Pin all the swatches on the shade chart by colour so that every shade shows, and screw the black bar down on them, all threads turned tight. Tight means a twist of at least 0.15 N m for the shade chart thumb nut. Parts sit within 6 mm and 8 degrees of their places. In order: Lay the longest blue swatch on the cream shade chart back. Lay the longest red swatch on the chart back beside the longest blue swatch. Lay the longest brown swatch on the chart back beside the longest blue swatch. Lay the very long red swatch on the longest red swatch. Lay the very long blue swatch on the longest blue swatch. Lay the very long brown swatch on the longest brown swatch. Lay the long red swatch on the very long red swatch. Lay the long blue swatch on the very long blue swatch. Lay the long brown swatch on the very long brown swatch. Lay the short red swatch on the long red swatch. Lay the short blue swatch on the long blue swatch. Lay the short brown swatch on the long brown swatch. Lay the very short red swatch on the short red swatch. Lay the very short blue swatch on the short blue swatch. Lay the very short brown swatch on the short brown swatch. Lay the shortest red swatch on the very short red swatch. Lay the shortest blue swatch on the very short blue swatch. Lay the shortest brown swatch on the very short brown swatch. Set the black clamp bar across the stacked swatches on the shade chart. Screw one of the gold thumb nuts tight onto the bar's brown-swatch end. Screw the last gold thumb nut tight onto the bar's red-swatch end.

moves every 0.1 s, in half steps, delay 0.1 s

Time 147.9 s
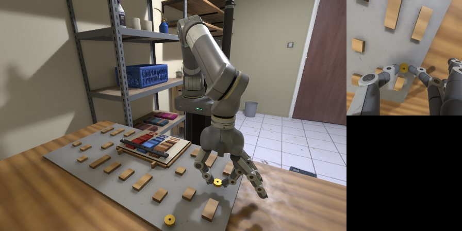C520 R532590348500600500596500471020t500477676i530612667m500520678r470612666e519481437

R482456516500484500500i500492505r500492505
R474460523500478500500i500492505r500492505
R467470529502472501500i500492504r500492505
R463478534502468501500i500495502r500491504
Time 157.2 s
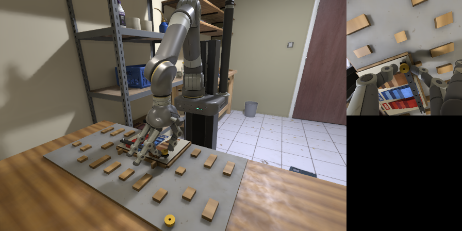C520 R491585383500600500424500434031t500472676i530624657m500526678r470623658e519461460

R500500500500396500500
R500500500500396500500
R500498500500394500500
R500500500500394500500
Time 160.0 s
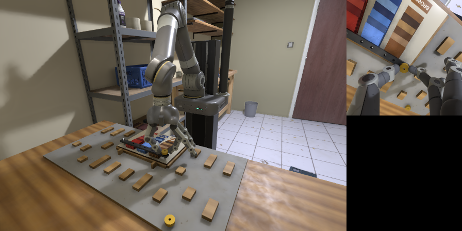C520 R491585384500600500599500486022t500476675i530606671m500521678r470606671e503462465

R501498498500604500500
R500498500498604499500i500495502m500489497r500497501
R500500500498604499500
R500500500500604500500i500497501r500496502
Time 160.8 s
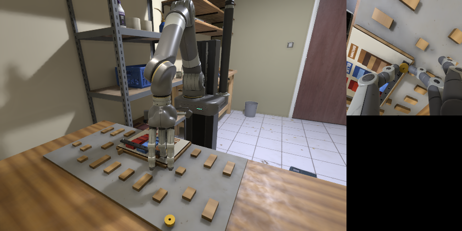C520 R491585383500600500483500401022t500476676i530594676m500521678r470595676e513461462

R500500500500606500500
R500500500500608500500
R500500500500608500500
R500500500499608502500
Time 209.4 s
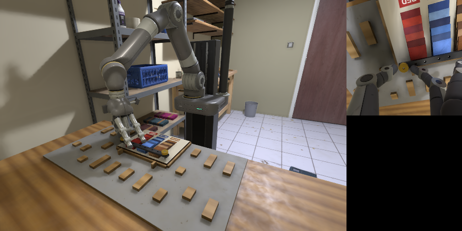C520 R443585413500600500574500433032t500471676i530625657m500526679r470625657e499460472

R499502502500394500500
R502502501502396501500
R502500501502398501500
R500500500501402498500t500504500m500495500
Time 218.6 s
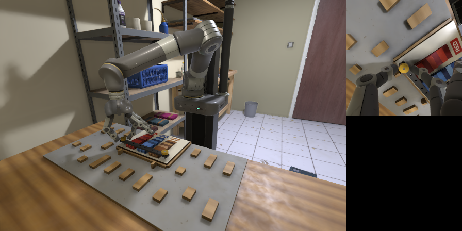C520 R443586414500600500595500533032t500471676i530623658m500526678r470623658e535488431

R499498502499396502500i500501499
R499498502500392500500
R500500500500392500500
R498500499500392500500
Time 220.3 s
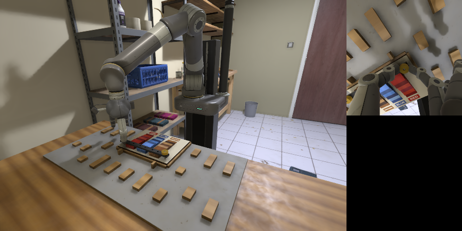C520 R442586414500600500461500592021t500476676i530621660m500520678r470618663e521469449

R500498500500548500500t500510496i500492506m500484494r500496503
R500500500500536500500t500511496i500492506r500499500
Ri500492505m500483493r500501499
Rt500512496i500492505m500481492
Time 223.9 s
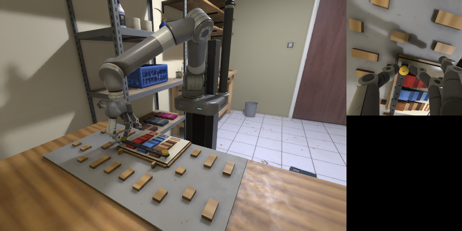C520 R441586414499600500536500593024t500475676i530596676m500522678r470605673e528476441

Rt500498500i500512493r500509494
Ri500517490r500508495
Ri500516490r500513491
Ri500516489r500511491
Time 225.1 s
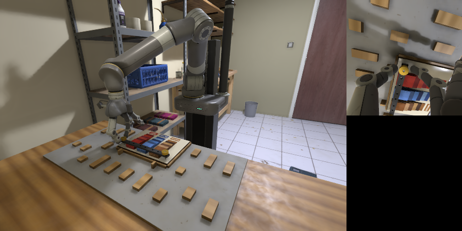C520 R441586414499600500536500593032t500471676i530624658m500526678r470624657e528476441

R508480497t500495500m500506500
R505466498t500487500m500514500
R500448500t500487500
R500424500m500509500
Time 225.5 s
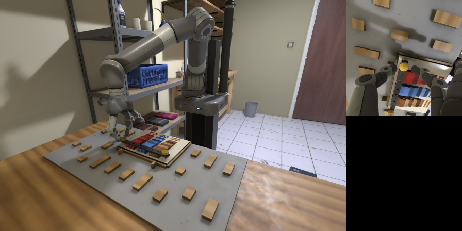C520 R443582414499600500536500593041t500467676i530624657m500531678r470624657e529474443

R500410500
R500414500
R500430500501500498500
R499452502
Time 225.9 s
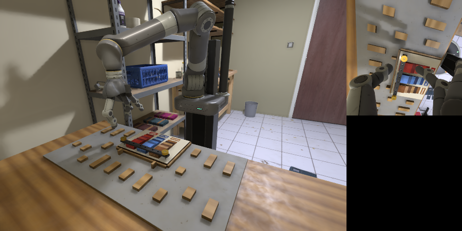C520 R443564414499600500536500593059t500458676i530624657m500540678r470624657e531467449

R499472502
R500488500
hold
R500500500
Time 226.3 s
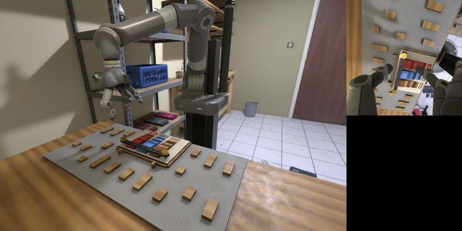C520 R443557414500600500536500593059t500458676i530624657m500540678r470624657e531465452

hold
hold
hold
hold
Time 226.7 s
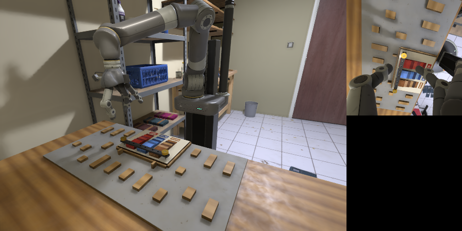C520 R443557414500600500536500593059t500458676i530624657m500540678r470624657e531465452

hold
hold
hold
hold
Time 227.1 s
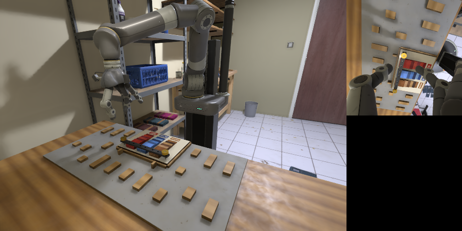C520 R443557414500600500536500593059t500458676i530624657m500540678r470624657e531465452

done
